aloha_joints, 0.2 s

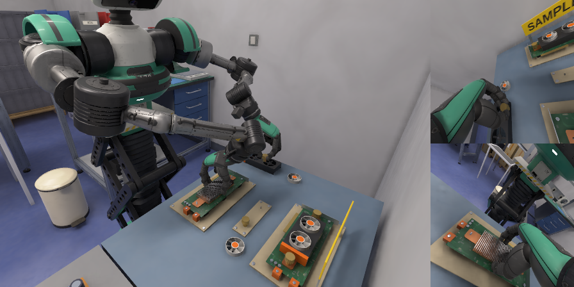R joints 82 8 -101 64 116 -95 -126, 403 4 37, 0 1 -100, -100 -1 0, 44, tips 15 15 124, 23 74 126, 6 74 126, -10 43 56, -22 42 51. L joints 56 57 -70 123 30 -88 87, 453 200 79, 0 0 -100, -91 -41 0, 11, tips 15 -34 124, 24 -59 125, 6 -60 125, -10 -43 56, -22 -41 51. Torso joints 316. Base. Camera 753 -405 471, -57 67 -47, 76 66 1
[0.973, 0.992, -1.227, 2.151, 0.520, -1.540, 1.522, 0.11, 0.015, -0.034, 0.124, 0.024, -0.059, 0.125, 0.006, -0.060, 0.125, -0.010, -0.043, 0.056, -0.022, -0.041, 0.051, 1.434, 0.134, -1.765, 1.111, 2.025, -1.657, -2.207, 0.46, 0.015, 0.015, 0.124, 0.023, 0.074, 0.126, 0.006, 0.074, 0.126, -0.010, 0.043, 0.056, -0.022, 0.042, 0.051, 0.316, 0.000, 0.000, 0.000]

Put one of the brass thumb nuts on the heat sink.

[0.973, 0.992, -1.227, 2.151, 0.520, -1.541, 1.523, 0.00, 0.015, -0.045, 0.121, 0.023, -0.053, 0.123, 0.006, -0.054, 0.122, -0.010, -0.043, 0.056, -0.021, -0.041, 0.051, 1.433, 0.136, -1.765, 1.116, 2.024, -1.655, -2.204, 0.31, 0.016, 0.031, 0.121, 0.023, 0.066, 0.124, 0.006, 0.067, 0.123, -0.010, 0.042, 0.056, -0.021, 0.041, 0.051, 0.316, 0.000, 0.000, 0.000]
